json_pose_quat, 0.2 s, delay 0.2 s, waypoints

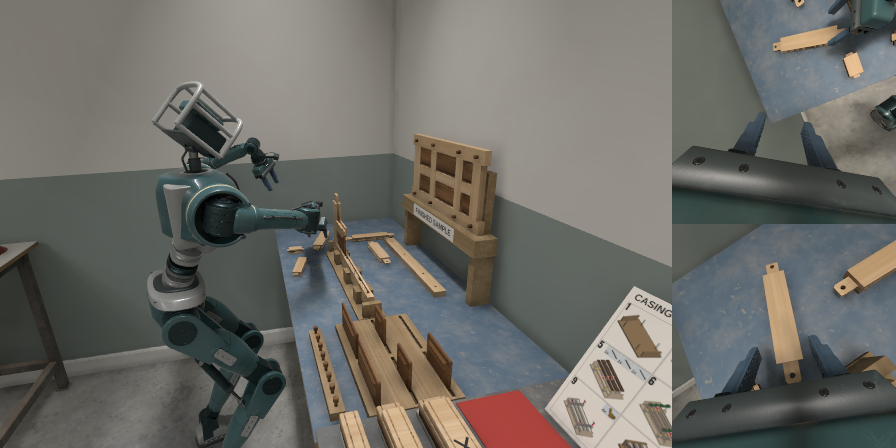R 541 218 68, 37 49 -79, 79 -61 0, 67. L 407 399 288, 41 11 -90, -74 -55 -40, 50. Base. Camera -124 -1293 692, 43 84 -33, 89 -46 -3
{"right": {"position": [0.541, 0.218, 0.068], "rotation": [0.145, -0.849, -0.416, -0.291], "gripper": 0.067}, "left": {"position": [0.407, 0.399, 0.288], "rotation": [0.147, -0.864, 0.453, -0.161], "gripper": 0.050}, "base": [0.000, 0.000, 0.000]}

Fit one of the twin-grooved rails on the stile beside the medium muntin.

{"right": {"position": [0.544, 0.217, 0.060], "rotation": [0.144, -0.850, -0.414, -0.293]}, "base": [0.001, 0.000, 0.000]}
